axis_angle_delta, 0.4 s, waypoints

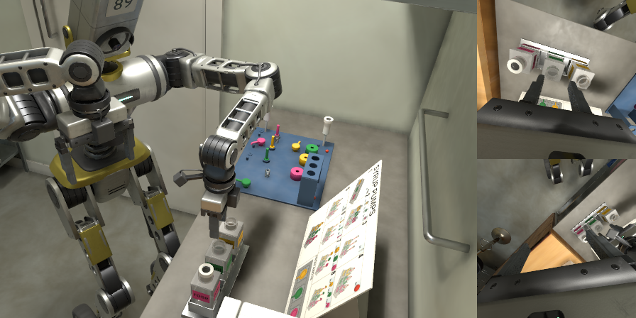R 364 -175 404, 0 0 -100, 0 100 0, 110. L 472 31 193, 1 0 -100, -54 84 -1, 47. Base. Camera 1006 -431 920, -58 55 -60, 67 74 5

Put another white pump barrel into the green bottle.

right position: 0.0 0.0 0.0
left position: -8.6 12.3 -0.8; rotation: 0.02 0.14 0.99 4.6
base: 0.0 0.0 0.0
